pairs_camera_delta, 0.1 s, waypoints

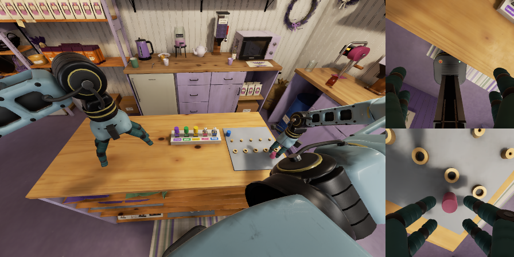R 440 116 669, 0 69 73, 83 -41 38, 35, tips 18 -26 131, 19 26 131, -19 26 131, -19 -26 131. L -201 57 390, 0 68 73, 84 -40 37, 112, tips 19 66 131, 19 -66 131, -19 -66 131, -19 66 131. Head -33 47. Camera 637, 0 -69 -73

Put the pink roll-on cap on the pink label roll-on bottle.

R: position x=-1 y=+0 z=+0 rotation rx=+0.0 ry=+0.1 rz=-0.2 grip=-3 thumb thumb_x=+0 thumb_y=+3 thumb_z=+0 index index_x=+0 index_y=-3 index_z=+0 middle middle_x=+0 middle_y=-3 middle_z=+0 ring ring_x=+0 ring_y=+3 ring_z=+0 | L: position x=+0 y=+0 z=+0 rotation rx=+0.0 ry=-0.3 rz=-0.3 | head pan=+0.8 tilt=+0.1
